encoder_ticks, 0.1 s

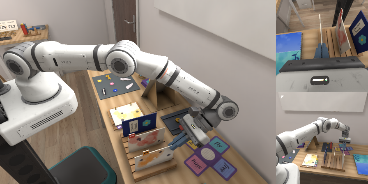R joints 57 78 41 -24 106 -30, 310 -546 130, -69 34 -64, 42 91 3, 2. Torso joints 602. Base. Camera -20 -723 669, 53 58 -62, 73 -68 -2
2696,2934,2516,1770,3249,1708,2,602,0,0,2048

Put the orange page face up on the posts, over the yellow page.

2697,2900,2549,1768,3249,1707,0,602,0,0,2048
